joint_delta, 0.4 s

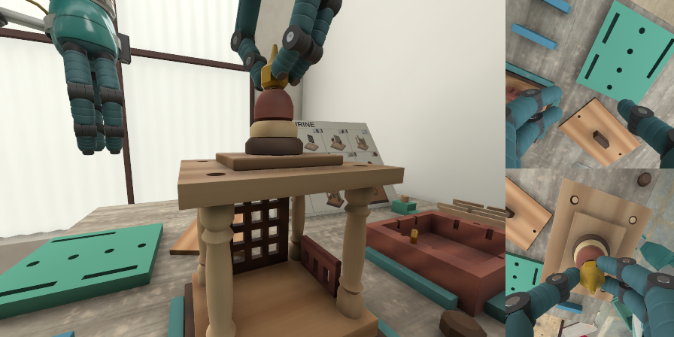R joints 124 53 -63 112 116 -102 -123, 373 -59 269, 0 -1 -100, -83 -55 0, 15, tips 0 -17 145, 12 14 146, -12 17 146. L joints 112 65 -67 110 -74 98 107, 448 148 203, 0 0 -100, 82 58 0, 55, tips 0 36 145, 12 -35 147, -12 -35 147. Torso joints 425. Base. Camera 194 -13 199, 98 -14 -14, -14 -99 0

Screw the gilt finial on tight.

R548524431508522552977485t500517493i500488496m500485495 L499500499499499499499501t500500500i500499500m500500500
